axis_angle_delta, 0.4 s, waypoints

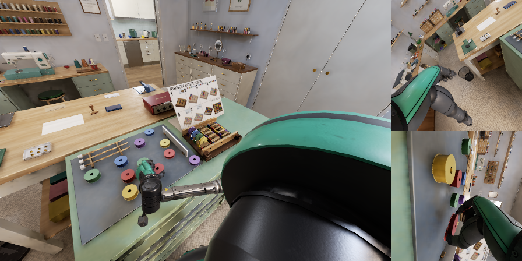R 443 -211 53, 29 -74 -61, 93 36 0, 32, tips 15 13 124, 15 78 125, 6 43 65, -9 41 58, -21 40 52. L 396 451 455, 0 0 -100, -100 0 0, 96, tips 15 12 123, 21 -106 124, 4 -106 125, -13 -107 122, -28 -104 102. Base. Head -48 37. Camera 102 -64 562, 50 -59 -63, -74 -67 4

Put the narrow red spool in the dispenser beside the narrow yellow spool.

right position: -1.4 -6.2 8.2; rotation: 0.50 -0.41 -0.76 20.6; gripper: 1.8; thumb: 0.0 1.3 -0.2; index: 0.1 -1.3 -0.2; middle: 0.0 0.1 -0.2; ring: 0.0 0.0 0.0; little: 0.0 0.1 -0.1
left position: -0.1 -0.1 0.1; rotation: 0.17 0.91 0.39 0.3
base: 0.0 0.0 0.0
